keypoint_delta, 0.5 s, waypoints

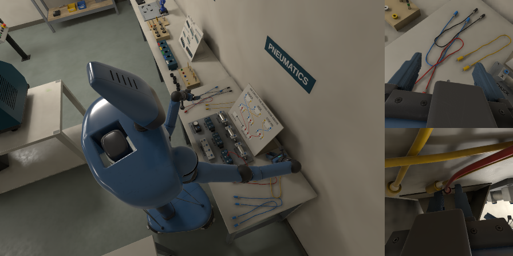R 395 1316 656, -36 64 67, -88 0 -47, 22. L -108 1157 1110, 44 64 63, 82 0 -58, 94. Base. Camera 2134, -8 82 57, 100 10 0

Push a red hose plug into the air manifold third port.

R500498499481501488520501509 L500500500 B500500500
